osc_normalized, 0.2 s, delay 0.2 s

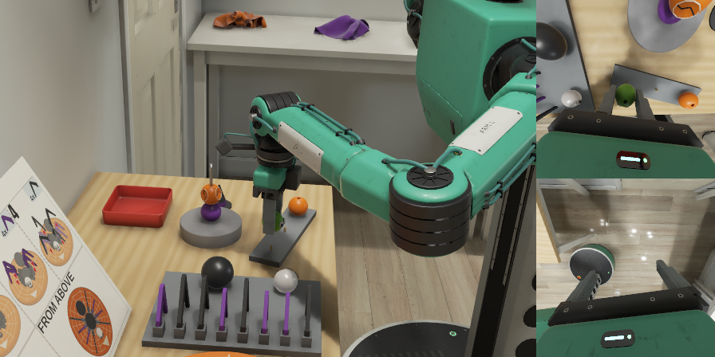R 401 -528 1154, 0 0 -100, 0 -100 0, 110. L 506 179 872, 0 0 -100, -40 -92 0, 35. Base. Camera 692 1273 1493, -14 -89 -43, -99 14 4

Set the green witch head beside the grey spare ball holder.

[0.000, 0.000, 0.000, 0.000, 0.000, 0.000, -1.00, 0.001, -0.002, -0.090, 0.000, 0.000, 0.000, 0.41, 0.000, 0.000, 0.000]
